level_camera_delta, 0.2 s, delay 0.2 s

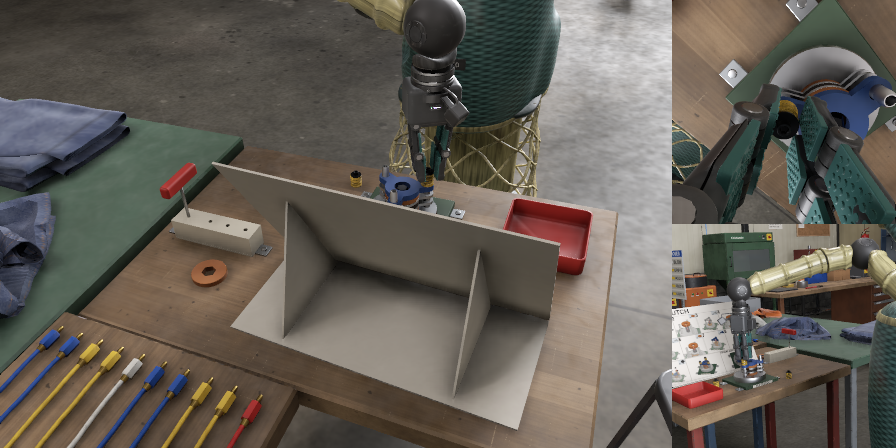R 116 543 829, -1 100 0, -99 -1 -12, 17. Camera 658, -4 62 78, 100 7 0

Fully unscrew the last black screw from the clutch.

R500501501501399499483
